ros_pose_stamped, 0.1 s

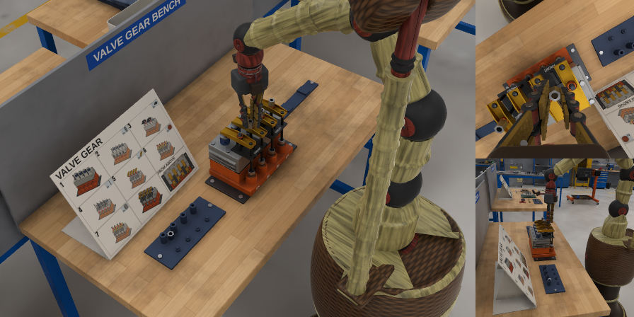R 496 20 251, -1 0 -100, 32 95 0, 16. Base. Camera -424 941 1451, 50 -47 -72, -70 -71 -2
pose: {position: {x: 0.4961, y: 0.0203, z: 0.2506}, orientation: {x: -0.161, y: -0.987, z: -0.001, w: 0.003}}
gripper: {position: 0.0164}
base: {forward: 0.0000, left: 0.0000, turn_left: 0.000}

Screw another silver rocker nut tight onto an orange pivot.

pose: {position: {x: 0.5158, y: 0.0005, z: 0.2487}, orientation: {x: -0.145, y: -0.989, z: 0.005, w: 0.001}}
gripper: {position: 0.0094}
base: {forward: 0.0002, left: -0.0002, turn_left: 0.000}
